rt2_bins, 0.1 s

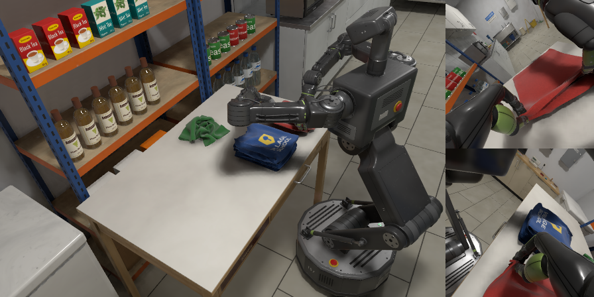R 258 97 882, 1 -5 -100, -34 94 -6, 0, tips 11 39 123, 22 51 126, 5 56 126, -13 49 122, -28 49 110. L 447 161 884, 4 -11 -99, -33 94 -12, 3, tips 17 -33 125, 21 -51 125, 9 -51 126, -13 -47 122, -27 -49 109. Base. Camera -631 1085 1872, 66 -40 -64, -58 -81 -10

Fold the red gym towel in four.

0 129 127 131 130 129 128 255 128 128 128 128 128 128 128 128 128 128 128 128 128 128 128 129 126 131 131 130 130 254 128 128 128 128 128 128 128 128 128 128 128 128 128 128 128 128 128 128
